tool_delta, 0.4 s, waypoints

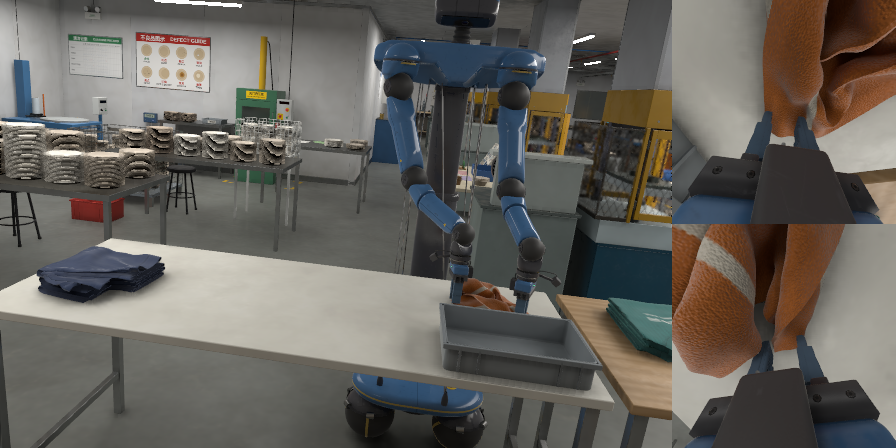R 462 666 1689, -1 100 -7, -7 -7 -99, 36. L 657 670 1595, 0 100 0, 52 0 86, 34. Base. Camera 687, 2 25 97, 100 -8 0

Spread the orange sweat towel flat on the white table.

R500500503500500500493 L500501503500500500496 B500500500
